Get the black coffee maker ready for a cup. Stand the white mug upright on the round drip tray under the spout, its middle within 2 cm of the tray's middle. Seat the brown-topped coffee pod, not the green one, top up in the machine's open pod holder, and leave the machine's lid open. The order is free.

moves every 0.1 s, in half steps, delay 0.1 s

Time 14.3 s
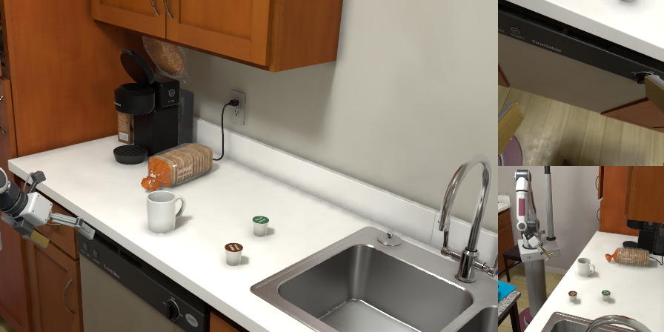C521 R397689595551574544586461467144

hold
R507500500
R518498498502502501493
R541496497505506503500
R567492495509512504490
R599488491513516506500
R624484489515520506492
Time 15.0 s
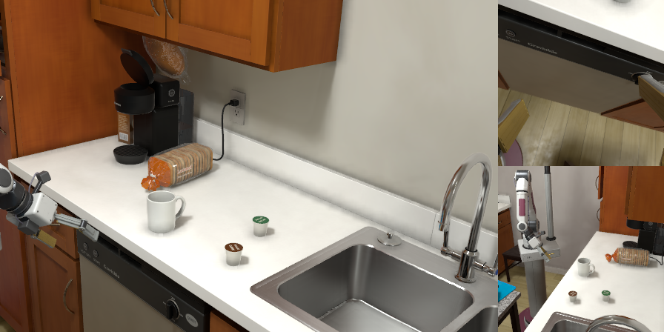C521 R402688594551574544585462464129

R646480487517524507500
R657478485519526508493
R662474484519528508500
R663474482520528509492
R665472483521528508500
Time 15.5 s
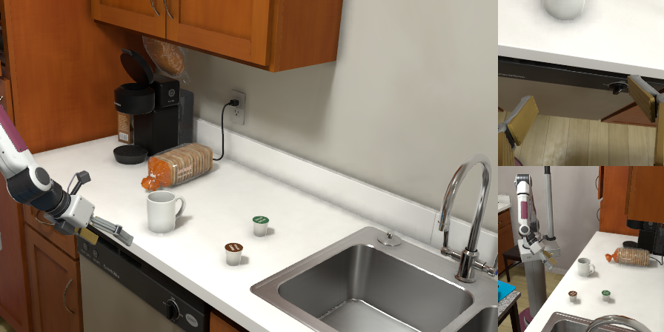C521 R427685592553572544581472449113

R665472481521528508493
R666470482520528507500
R665470481520528507492
R666470482520528507500
R665472483520530507494
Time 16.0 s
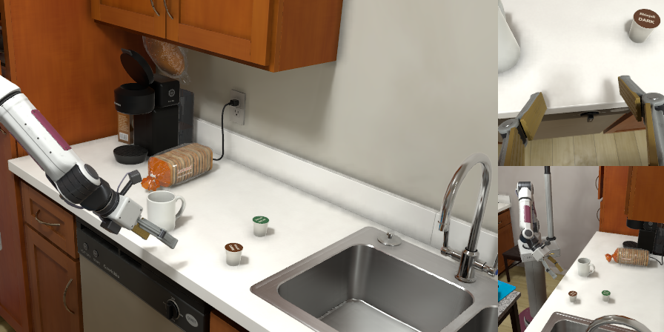C521 R457680589556570544572484433089

R658476486520528507500
R646480490517526507500
R625486492515522506500
R598490495512518504500
R567494498
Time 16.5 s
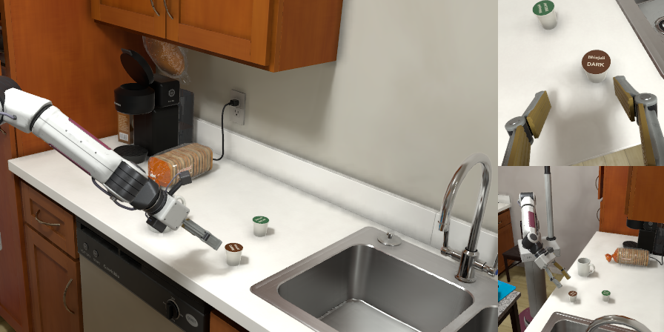C521 R487676586559568543560498420083

R539496500506508499497
hold
R507500500
hold
hold
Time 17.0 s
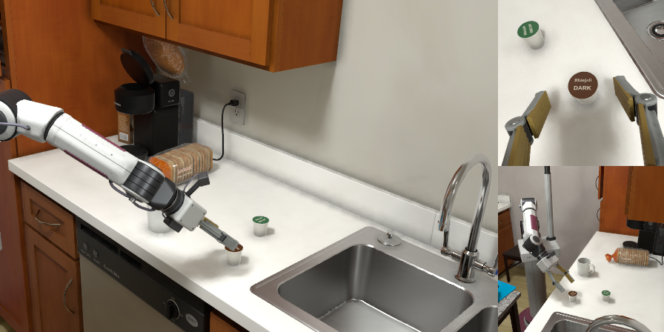C521 R494675586561567542556500417081

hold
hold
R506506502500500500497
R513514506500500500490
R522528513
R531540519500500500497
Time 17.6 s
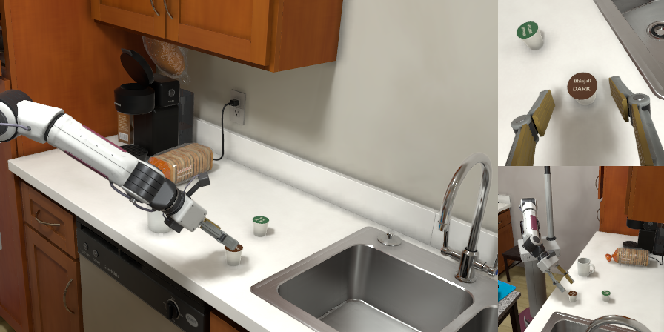C521 R494676586561567542556500417069

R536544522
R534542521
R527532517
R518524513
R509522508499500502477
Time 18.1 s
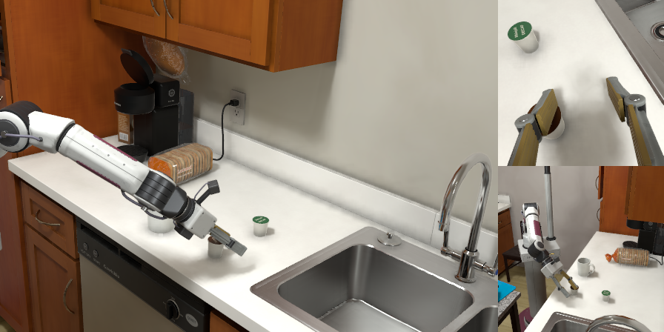C521 R501682590562566542556501417066

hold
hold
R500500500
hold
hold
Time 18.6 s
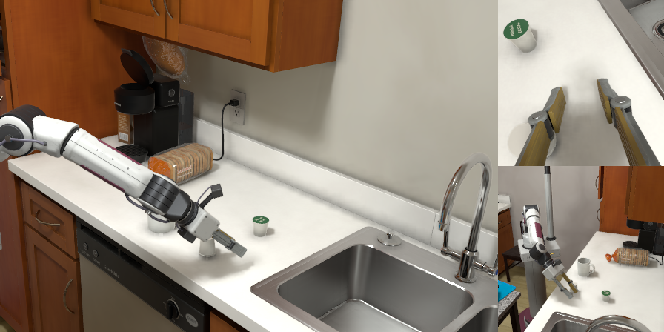C521 R501684591561567542556500417043

hold
hold
R497492498500498500503
R489480495500498500510
R472464491501496498500
R454450485501492498519
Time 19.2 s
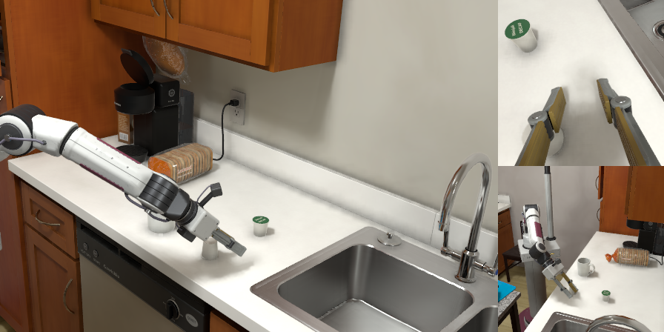C521 R501683590561567542557500418049

R432448482502490497500
R413456481502488497508
R403478489502488497500
R401500495501488498505
R414520504501488498500
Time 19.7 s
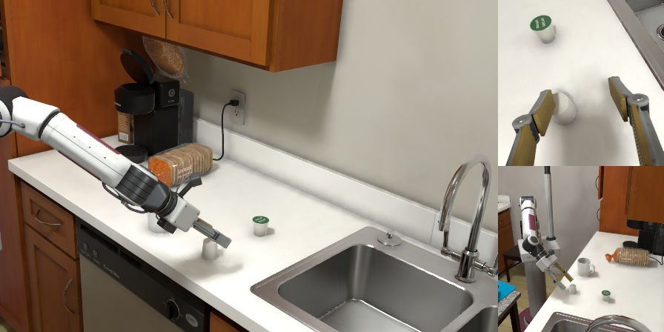C521 R487675588560565547562500421075

R432530511
R456528511
R475518507502496501500
hold
hold
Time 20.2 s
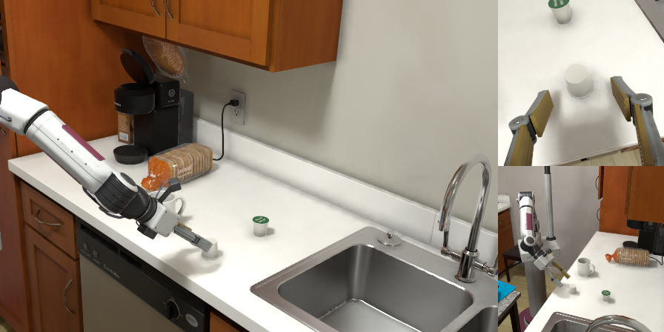C521 R477679589558564550565500424076

hold
hold
R505506506500500500497
R514514512500500500490
R524526524
R534538531500500500485
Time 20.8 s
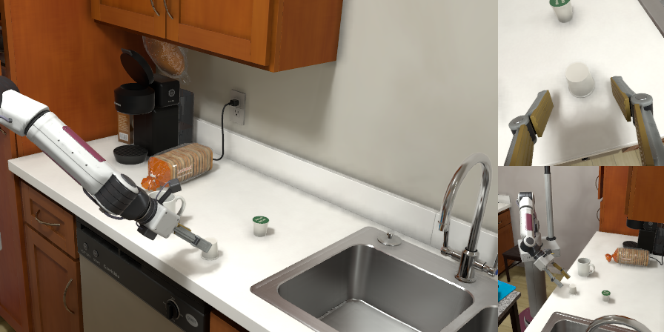C521 R477681590558564550566500425076

R538542536
R538544536
R531534529
R522526520
R514514512
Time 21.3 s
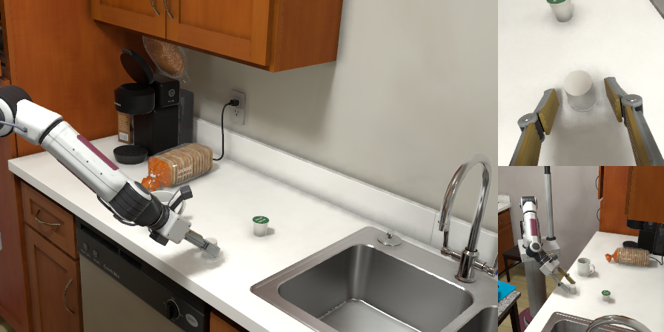C521 R483688595557565551566501425061

hold
hold
R502500501498500499479
hold
hold
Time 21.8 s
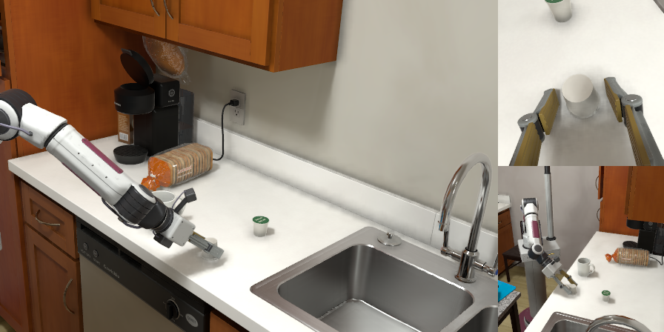C521 R485689597558564550566500424061

R500500500500500500500
hold
R500500500500500500497
hold
hold
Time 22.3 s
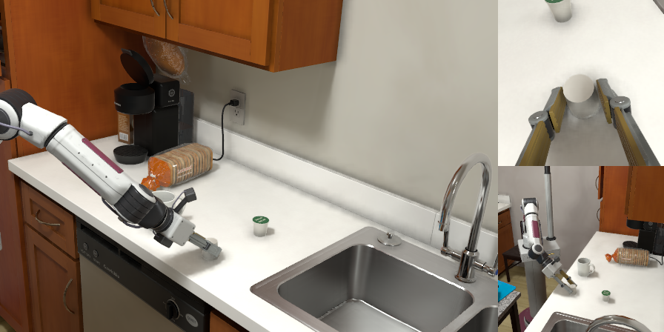C521 R485689597558564550566500425042

R500492500
R499482502
R493462507496502495500
R485442514490502490500
R471420528481504485500
R460402540473506479500
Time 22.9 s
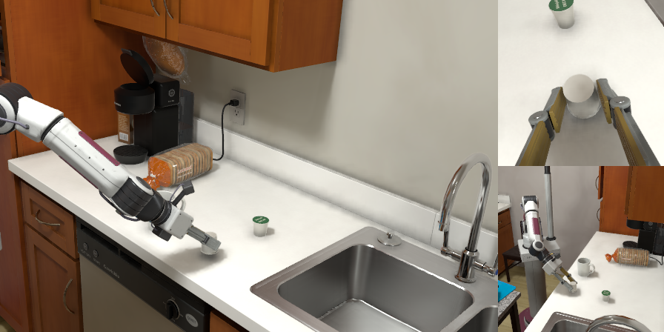C521 R484682598561564547565495424042

R443394558465506473500
R430394569459506471500
R418402579453502472500
R408412587449500475500
R400424594447498478500
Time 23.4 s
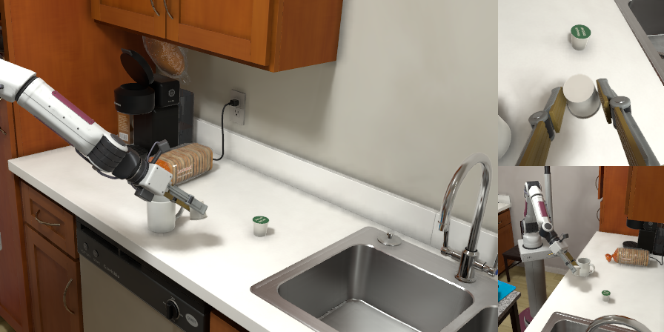C521 R473665609572562531560468426042

R394436599448496481500
R391450604447492485500
R388464605446490489500
R387478606446488494500
R387488606445486498500
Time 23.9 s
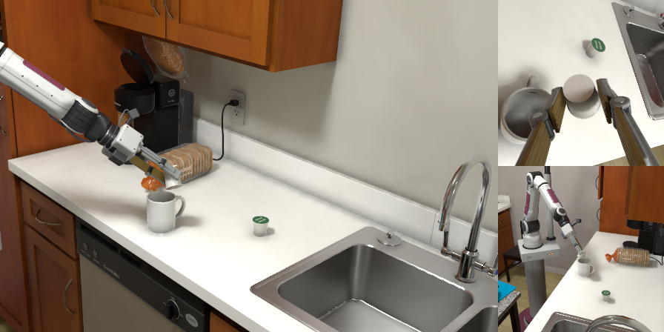C521 R452653630579561512556437447042

R388500605444484503500
R389506603445482506500
R394512599445482508500
R398518597448482512500
R402524595448482515500
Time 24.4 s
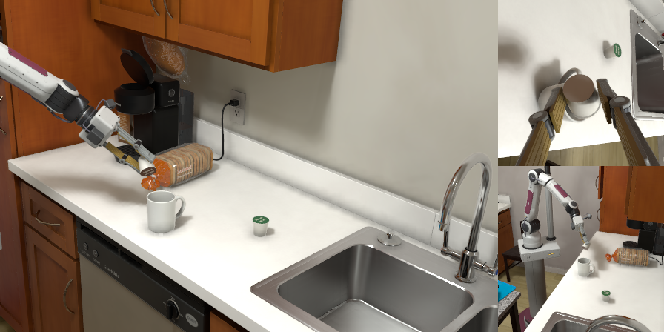C521 R432654649577564498562425478042

R404528592447482517500
R407534589449484518500
R411536586447484519500
R413540583449486521500
R416542583448486522500
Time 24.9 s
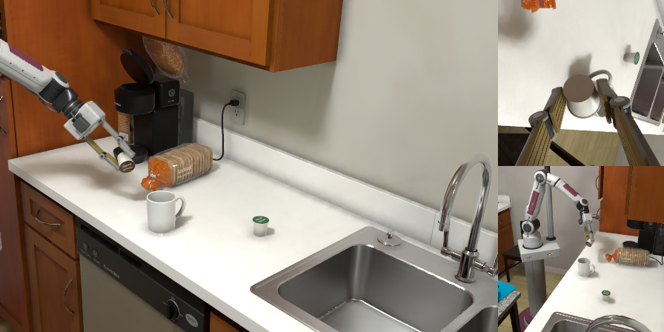C521 R417659663571568485570429506042

R416544578450488523500
R419548578450490526500
R420552573451492529500
R423556573451494529500
R425560569451494532500
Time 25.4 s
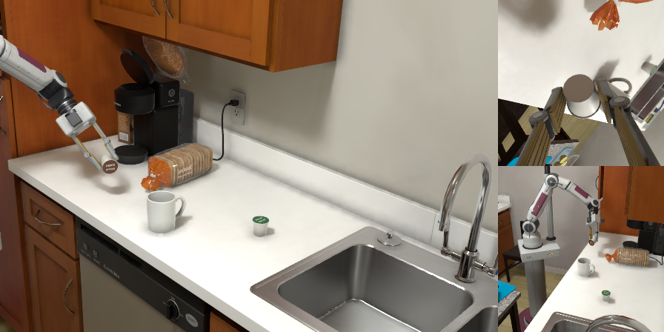C521 R402667678562571467578447532042

R426562568453496533500
R427566566454498534500
R428570565458500536500
R433570561460500536500
R441568554465502536500
